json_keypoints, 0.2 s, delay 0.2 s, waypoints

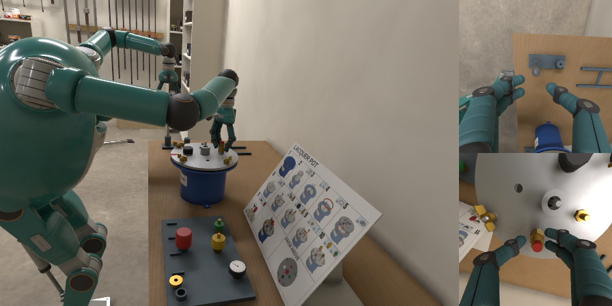R 558 -70 197, 1 0 -100, -41 91 0, 29, tips 0 -24 145, 12 22 147, -12 23 147. L 395 423 249, 1 0 -100, 100 -1 1, 34, tips 0 26 145, 12 -25 147, -12 -25 146. Base. Camera 296 -1024 561, 27 89 -37, 96 -26 9
{"right": {"points": [556.8, -70.0, 317.3, 568.1, -92.4, 197.4, 547.7, -47.5, 197.3], "thumb": [0.0, -23.9, 145.5], "index": [11.5, 22.5, 146.7], "middle": [-11.5, 22.6, 146.7]}, "left": {"points": [394.4, 423.0, 368.6, 422.4, 422.8, 248.8, 368.2, 423.6, 248.4], "thumb": [0.0, 26.1, 145.4], "index": [11.5, -25.2, 146.8], "middle": [-11.5, -25.1, 146.1]}, "base": [0.0, 0.0, 0.000]}

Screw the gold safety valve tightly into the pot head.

{"right": {"points": [556.9, -68.8, 318.6, 582.2, -74.4, 198.9, 534.4, -63.5, 198.3], "thumb": [0.0, -23.1, 145.2], "index": [11.5, 22.5, 146.8], "middle": [-11.5, 21.8, 146.8]}, "left": {"points": [393.6, 424.0, 368.2, 421.5, 423.7, 248.4, 367.5, 424.5, 248.0], "thumb": [0.0, 25.8, 145.5], "index": [11.5, -25.4, 146.1], "middle": [-11.5, -25.4, 146.2]}, "base": [0.8, -0.3, 0.000]}
